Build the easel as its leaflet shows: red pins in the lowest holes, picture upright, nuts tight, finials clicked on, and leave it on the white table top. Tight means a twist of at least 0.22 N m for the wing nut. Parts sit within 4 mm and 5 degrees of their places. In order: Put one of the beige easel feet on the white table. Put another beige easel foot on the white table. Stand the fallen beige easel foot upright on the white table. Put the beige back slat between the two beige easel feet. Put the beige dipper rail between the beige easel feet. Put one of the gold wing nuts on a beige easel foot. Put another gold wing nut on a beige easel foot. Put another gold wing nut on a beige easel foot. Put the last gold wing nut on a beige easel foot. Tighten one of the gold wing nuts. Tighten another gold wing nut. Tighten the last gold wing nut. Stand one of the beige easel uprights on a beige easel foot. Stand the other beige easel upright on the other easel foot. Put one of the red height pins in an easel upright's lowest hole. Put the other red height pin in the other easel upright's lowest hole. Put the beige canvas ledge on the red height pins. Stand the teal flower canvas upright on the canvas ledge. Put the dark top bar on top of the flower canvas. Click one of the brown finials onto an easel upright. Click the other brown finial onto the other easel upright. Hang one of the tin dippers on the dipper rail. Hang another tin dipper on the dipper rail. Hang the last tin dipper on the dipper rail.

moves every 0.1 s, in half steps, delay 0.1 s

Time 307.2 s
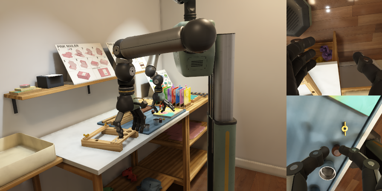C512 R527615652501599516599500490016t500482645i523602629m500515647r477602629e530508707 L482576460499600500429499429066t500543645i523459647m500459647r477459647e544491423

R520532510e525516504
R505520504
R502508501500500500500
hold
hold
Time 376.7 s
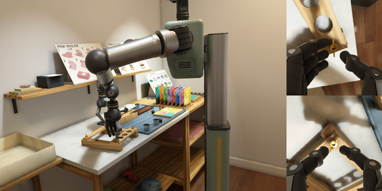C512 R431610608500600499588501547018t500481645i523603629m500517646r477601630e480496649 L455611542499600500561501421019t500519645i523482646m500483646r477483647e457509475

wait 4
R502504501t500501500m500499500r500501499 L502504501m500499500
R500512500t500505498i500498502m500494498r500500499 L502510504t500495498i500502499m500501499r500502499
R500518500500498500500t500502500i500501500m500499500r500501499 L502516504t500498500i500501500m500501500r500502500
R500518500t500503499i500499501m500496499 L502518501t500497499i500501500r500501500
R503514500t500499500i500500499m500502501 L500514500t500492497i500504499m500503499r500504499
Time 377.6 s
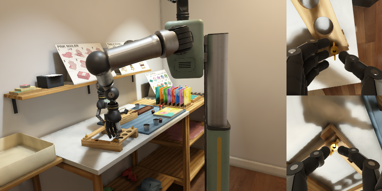C512 R431614608500600499588501548012t500484644i523602629m500514646r477600632e479499648 L455614543499600500561501421016t500517644i523483646m500483646r477484646e457511476

R504510501500508500500r500504496 L502508501500506500500t500501500i500501500m500500501r500501500
R504504501500540500500t500499501i500503497 L503504500500542500500t500500501m500500501
R503500500500576500500 L503500500500580500500t500504502i500499501m500500501r500499501e494482508
R501498498500594500500i500504496r500502498 L502498501500598500500
R503498500500594500500i500504496 L502498501500600500500r500499500
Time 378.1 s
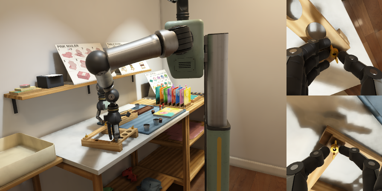C512 R431615608500600499600500502015t500483645i523600631m500515646r477600632e480504649 L455615543499600500515500401015t500516645i523484647m500484647r477485647e457509478

R502498501500594500500 L503500500500600500500e493478512
R502498501500594500500 L503498500500600500500
R503500500500594500500e501522496 L503498500500600500500
R501500498500594500500 L503498500500600500500
R501498498500596500500 L503498500500602500500e493474515
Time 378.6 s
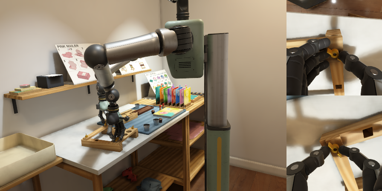C512 R431615608499600500564500423015t500483645i523600632m500516646r477599632e482510651 L456615543499600500429499430016t500517645i523484647m500484647r477484647e455503481

R503498500500596500500 L503498500500602500500
R500498500500596500500 L503498500500602500500
R500498500500596500500 L501498498500602500500e498492509
R501498498500596500500m500499500 L501498498500602500500
R501498498500594500500t500500499 L501500498500600500500m500501499e499498504
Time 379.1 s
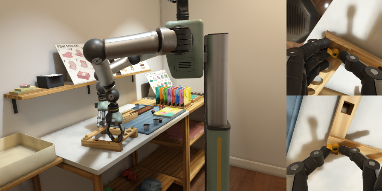C512 R431615608500600500479500402016t500483645i523600632m500516646r477599632e484517651 L456615543499600500402499518016t500518645i523484647m500484647r477484647e454498484

R502498501500594500500e499506494 L503498500500600500500e500504500
R502498501500582500500e496494495 L503498500500588500500
R502492501500512500500 L503494500500514500500t500499499m500501500
R503488500500434500500 L502488501500434500500t500498499
R503484500500398500500m500499500 L503484500500398500500
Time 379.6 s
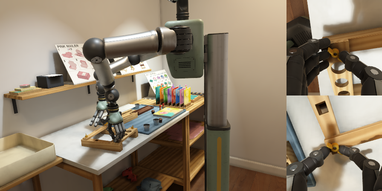C512 R431614608500600500454500411015t500483644i523600631m500516647r477599632e484515651 L456614543499600501412499547015t500517645i523484647m500485646r477484647e454499482

R503484500500392500500 L503486500500392500500t500500501
R503484500500390500500e491462498 L502486501500390500500t500500501m500499500
R503486500500390500500t500500501 L502488501500392500500e503514492
R503490500500392500500m500501500 L502490501500392500500
R503496500500392500500 L502496501500392500500e504516495
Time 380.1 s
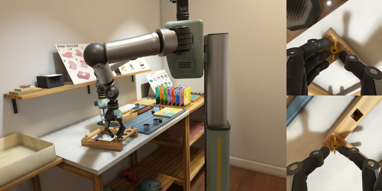C512 R431611608500600500552500414015t500483645i523600631m500515647r477599632e482506651 L456611543499600501414500449015t500517645i523484647m500484646r477484647e456503478

R504500501500390500500 L503500500500390500500e502512497
R503498500499392502500 L500498500500392500500
R503498500499394502500 L500498500500392500500
R503498500500394500500 L502498501500392500500
R502498501500390500500 L503500500500390500500e504520501
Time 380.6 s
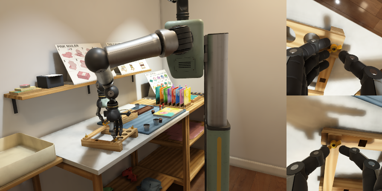C512 R431611608500600499600500500016t500483645i523600631m500516647r477599632e480499649 L455611543500600501499501400015t500517645i523484647m500484646r477484647e457509476

R502498501500390500500 L501500498500390500500
R503500500502390501500 L500500500500390500500e504514498
R503502500500396503500 L501502498500396500500e499500504
R502508501499414502500e494500491 L503510500500414500500
R503514502500442500500e498520496 L503514500500442500500
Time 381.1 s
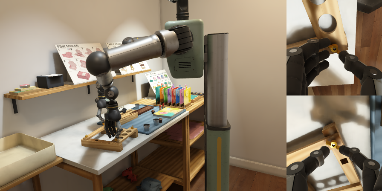C512 R431612608499600500563501578016t500483645i523600631m500516647r477599632e478493646 L455612543499600501577501437015t500517645i523484647m500484646r477484647e458511475

R502514501500490500500e502532501 L502514501500490500500
R502512501500536500500e504538505 L502512501499536502500
R503508500500576500500e505536506 L503508500499574502500t500500499
R504504501500598500500 L502502501500598500500
R503502502500606500500t500500499 L502500501500608500500m500501500e492476511
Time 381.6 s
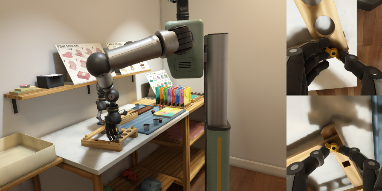C512 R431615608499600499584501554016t500482645i523600631m500516647r477599632e480502648 L455615543499600500553500415016t500517645i523484647m500484646r477484647e457511477

R503500502500608500500m500499500 L502500501500608500500
R503500502500610500500t500501499 L504498501500608500500
R503500502501610498500 L504498501500610500500
R502498501501608498500e505526496 L504500501500610500500
R503498500500608500500t500501500e502518497 L504498498500610500500
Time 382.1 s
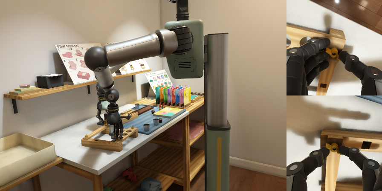C512 R431615608500600500590500456016t500482645i523600631m500516647r477599632e482510650 L455616543499600500455500411016t500518645i523484647m500484646r477484647e455505480

R503498500500610500500 L504498498500608500500
R501498498500608500500 L504498498498608499500
R501498498500608500500 L504498498498608499500t500499500
R501498498499608502500 L504500498500608500500e494474521
R501500498500610500500 L502500497500610500500e498490506
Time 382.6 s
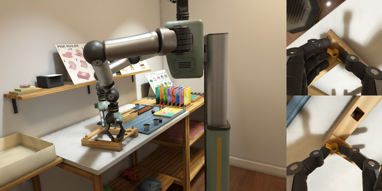C512 R431615608500600500509500400016t500483645i523600631m500516647r477599632e484516651 L456616543499600500400499492016t500518645i523484647m500485646r477484647e454498484

R503498500500610500500t500501500e502512494 L501498498500610500500
R501498498500608500500m500499499e498500496 L501498498500610500500e501504498
R501500498500600500500e496500495 L501498498500602500500
R501498498500562500500 L503498500500562500500
R501496498500522500500 L503498500500522500500
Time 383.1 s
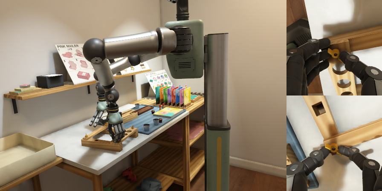C512 R431616608500600500428500430015t500482645i523600631m500515646r477599632e485518651 L455616542499600500431500572016t500518645i523484647m500484647r477484647e454497484

R503498500t500502500 Lt500498500
hold
R503498500500492500500 L503498500500492500500
R503492500502456501500 L504494501501456498500
R503486500502414501500 L503490502501416498500t500498499
